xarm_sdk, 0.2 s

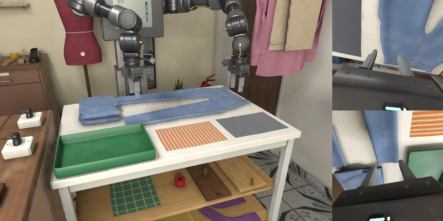R 614 -113 961, -1 0 -100, 99 13 -1, 60. L 612 387 921, 0 0 -100, -100 1 0, 57. Base. Camera 1595 -286 1313, -87 28 -41, 31 95 -2
right.set_servo_cartesian([613.6, -112.8, 960.6, -179.7, -0.1, 97.6])
right.set_gripper_position(465)
left.set_servo_cartesian([611.9, 386.9, 920.7, 180.0, 0.0, -90.5])
left.set_gripper_position(442)
base.move(0.0, 0.0, 0.0)

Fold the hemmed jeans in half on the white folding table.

right.set_servo_cartesian([625.9, -113.1, 932.4, -179.9, 0.1, 91.1])
right.set_gripper_position(426)
left.set_servo_cartesian([616.1, 387.3, 900.4, 180.0, 0.0, -90.5])
left.set_gripper_position(419)
